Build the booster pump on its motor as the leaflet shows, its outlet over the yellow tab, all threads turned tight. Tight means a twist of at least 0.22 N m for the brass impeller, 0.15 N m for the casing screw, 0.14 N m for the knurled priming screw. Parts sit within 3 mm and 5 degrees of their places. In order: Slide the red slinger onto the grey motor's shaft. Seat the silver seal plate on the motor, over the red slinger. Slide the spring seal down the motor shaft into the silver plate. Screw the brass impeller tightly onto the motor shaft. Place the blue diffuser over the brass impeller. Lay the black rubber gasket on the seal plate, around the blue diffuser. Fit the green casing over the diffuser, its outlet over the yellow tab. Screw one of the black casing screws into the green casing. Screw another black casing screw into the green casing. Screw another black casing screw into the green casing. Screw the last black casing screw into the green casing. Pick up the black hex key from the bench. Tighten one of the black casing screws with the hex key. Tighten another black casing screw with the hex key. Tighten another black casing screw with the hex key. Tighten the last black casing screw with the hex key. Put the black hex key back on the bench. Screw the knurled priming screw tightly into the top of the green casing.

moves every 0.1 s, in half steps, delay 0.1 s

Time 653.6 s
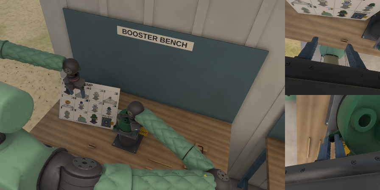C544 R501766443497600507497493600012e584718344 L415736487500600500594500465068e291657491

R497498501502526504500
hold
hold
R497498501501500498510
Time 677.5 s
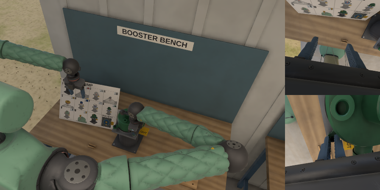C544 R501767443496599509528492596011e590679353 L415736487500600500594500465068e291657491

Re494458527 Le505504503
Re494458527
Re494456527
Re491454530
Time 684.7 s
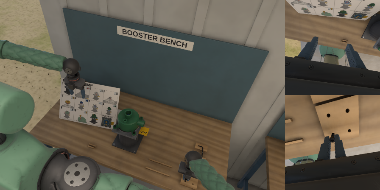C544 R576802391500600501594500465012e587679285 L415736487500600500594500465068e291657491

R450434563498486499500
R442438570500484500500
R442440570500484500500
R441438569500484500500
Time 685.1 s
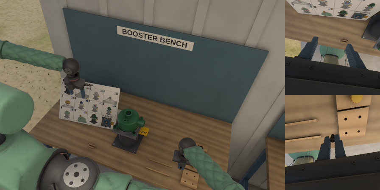C544 R567789403501600500597499474012e589677292 L415736487500600500594500465068e291657491

R440438570500484500500
R440438573500484500500
R440438573500484500500
R441440571500484500500
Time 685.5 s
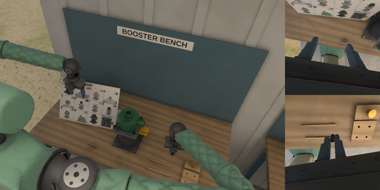C544 R555777418501600500599499486012e592675307 L415736487500600500593500465068e291657491

R440440570500482500500
R440438570500482500500
R440438570500484500500
R440438573500484500500
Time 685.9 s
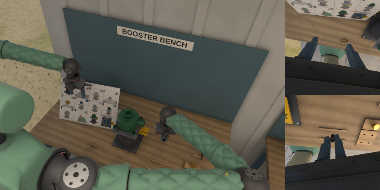C544 R542765433501600500600499498012e593671324 L415736487500600500594500465068e291657491

R440440573500484500500
R439440572500484500500e488468606
R439440572502484501500
R439444572502482501500
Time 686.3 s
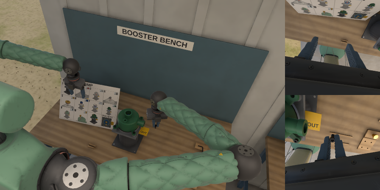C544 R530753449501600500600499510012e592666343 L415736487500600500594500465068e291657491

R437450573500482500500
R439466575500482500500
R444492568500484500500e470488601
R459534549500488500500
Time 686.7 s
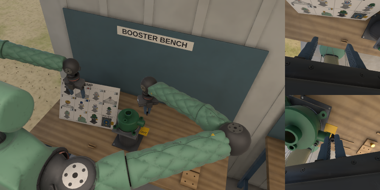C544 R518744464500600500598500522012e588661362 L415736487500600500593500465068e291656491

R474566528500492500500
R489570509
R498546499
R501522496503500499500
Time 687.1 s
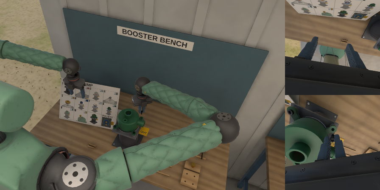C544 R511754472500600499596500529012e584665374 L415736487500600500593500465068e291657491

R499506497
hold
hold
R499506502
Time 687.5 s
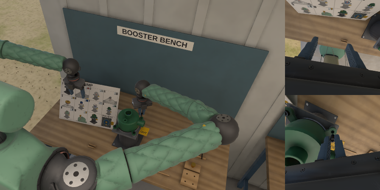C544 R512758472501600500596499529012e584666374 L415736487500600500594500465068e291657491

R499518502499500502500
R498526499
R499526497
R499522497
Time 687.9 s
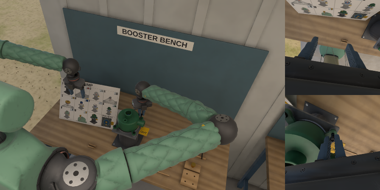C544 R512761472500600500596500529012e584668375 L415736487500600500594500465068e291657491

R498516499e493508517
R497508498
hold
hold
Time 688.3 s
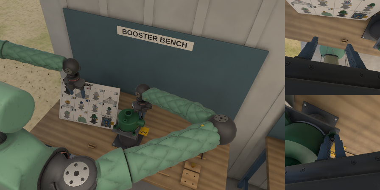C544 R512766472500600500596500529012e583669376 L415736487500600500594500465068e291657491

hold
R499500497
R499502497500508500500
R499502497500546500500
R499500497500588500500e497510512
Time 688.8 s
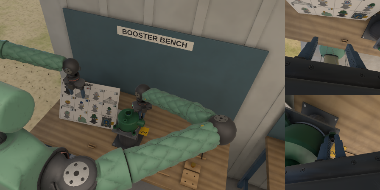C544 R512766472500600500597500524012e583670376 L415736487500600500594500465068e291657491

R498500496500610500500
R498500496500614500500
R497500498500614500500e497514512
R497500498499614502500
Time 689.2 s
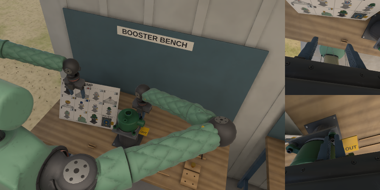C544 R512766472500600500586500449012e584671375 L415737487500600500594500465068e291656491

R497500498499618502500e497512512
R497500498500616500500
R497500498500616500500e497510512
R496500499500616500500
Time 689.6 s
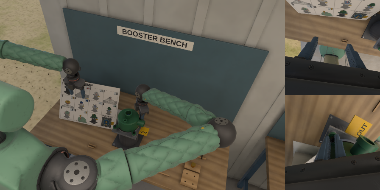C544 R512766472500600500519500402012e584672375 L415736487500600500593500465068e291656491

R496500499500614500500
R496500499500614500500e497516508
R496500499500616500500
R496500499500618500500e497510512
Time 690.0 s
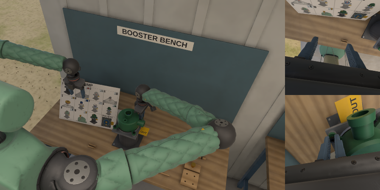C544 R512766472500600500441500419012e584674374 L415736487500600500593500465068e291656491

R497500501500616500500
R496500502501618498500
R497500501501616498500e495514511
R497500501503614499500
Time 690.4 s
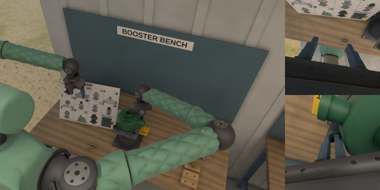C544 R512766472500600499401500490012e584676374 L415736487500600500594500465068e291657491

R497500501503616499500e495508511
R497500501500618500500
R497500501498614503500
R499500502497616505500e498520503
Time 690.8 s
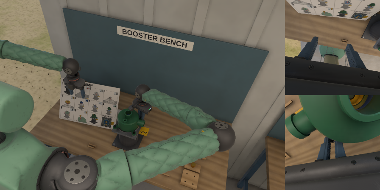C544 R512766472499600499425500566012e584677374 L415736487500600500594500465068e291657491

R499500502494616505500
R498500499491614506500e496510509
R498500499489616505500
R498500499488608504500
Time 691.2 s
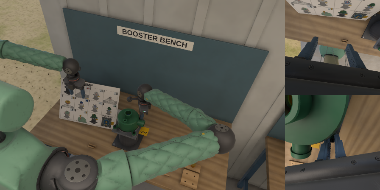C544 R512766472493600497498503600012e585679373 L415737487500600500594500465068e291656491

R498498499492570502500
R498498499497528501500
R498498499500506500500
hold
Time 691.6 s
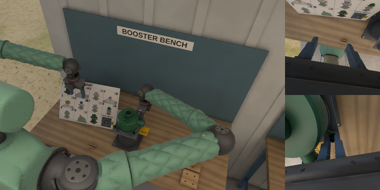C544 R512766472491599496538507592012e585681372 L415736487500600500594500465068e291657491

hold
R498498499500500500510
R498498499500500500506
hold
hold
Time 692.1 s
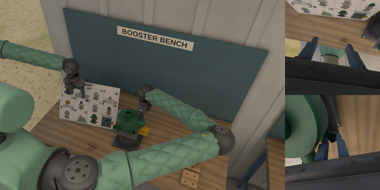C544 R512766472491599496539507592022e585681372 L415736487500600500594500465068e291657491

R499496497500492500500
R499496497503456502500
R498496499508416503500e494498515
R498498499511392505500
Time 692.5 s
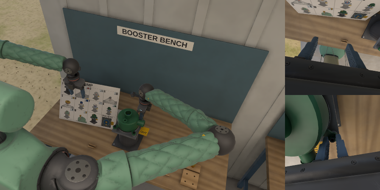C544 R512766472490599495527507596018e585681372 L415736487500600500594500465068e291657491

R498496499511388505500
R498498496511390505500e495506511
R498496499511390505500
R498498499511390505500e494500515
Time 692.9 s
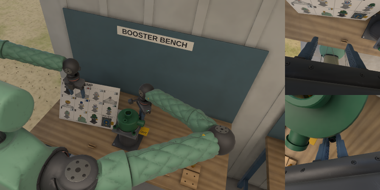C544 R512766472490599495451499587018e585681372 L415736487500600500594500465068e291656491

R498498499511390505500
R498496499511390505500
R497496498511388505500e495500514
R497498498511388505500
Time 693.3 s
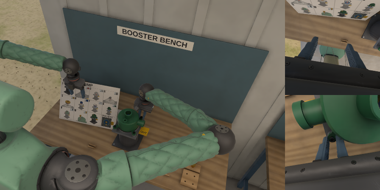C544 R512766472490599495404492526018e585680372 L415736487500600500594500465068e291656491

R498496499512390503500
R499496497511392505500e496504509
R499496497511390505500
R498496499511388505500e494498515
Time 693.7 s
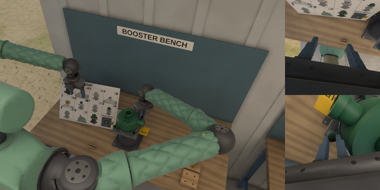C544 R512766472491599495415490449018e585680372 L415736487500600500594500465068e291657491

R498500499511390505500
R498496499511388505500
R498496499511388505500e496504509
R498496499511390505500
